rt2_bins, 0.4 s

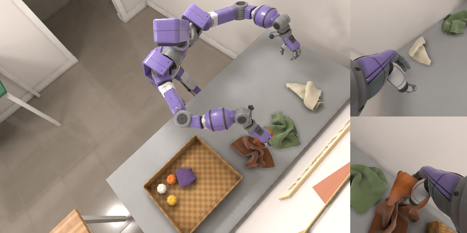R 721 -203 146, 17 -1 -98, 98 -8 17, 25, tips 15 27 124, 21 67 125, 4 67 125, -12 63 121. L 607 365 152, 0 0 -100, -99 17 0, 52, tips 14 -13 124, 21 -80 125, 4 -80 126, -13 -81 122. Base. Camera 726 -649 1311, -38 25 -89, 81 56 -19

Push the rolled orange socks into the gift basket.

0 128 128 128 128 128 128 190 128 128 128 128 128 128 128 128 128 128 128 128 128 128 128 128 128 128 117 128 128 128 128 128 128 128 128 128 128 128 128 126 114 127
